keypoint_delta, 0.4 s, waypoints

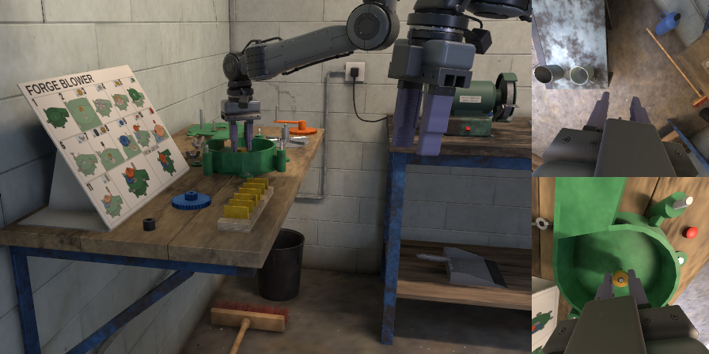R -66 316 1340, 0 100 1, 95 0 32, 28. L 187 145 635, -11 99 -5, -38 0 92, 39. Base. Camera 1217, 0 29 96, 100 0 0

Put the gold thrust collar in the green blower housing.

R500525501527501507473501489 L501500501498501498498500498 B500500500
